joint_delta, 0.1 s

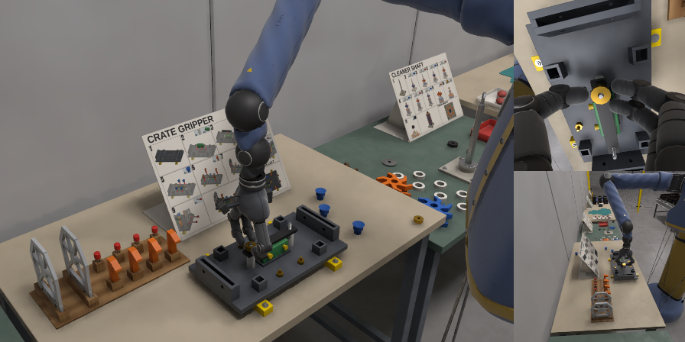R joints 98 32 -132 116 -53 -10 -146, 615 -172 92, 1 0 -100, 71 -71 0, 28, tips 0 -26 159, 15 25 160, -15 25 160. Torso joints 916. Base. Camera 273 826 919, 27 -82 -50, -95 -32 1

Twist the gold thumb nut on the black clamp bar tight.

R500500500500500500502488t500510500i500495500m500490500 B500500500
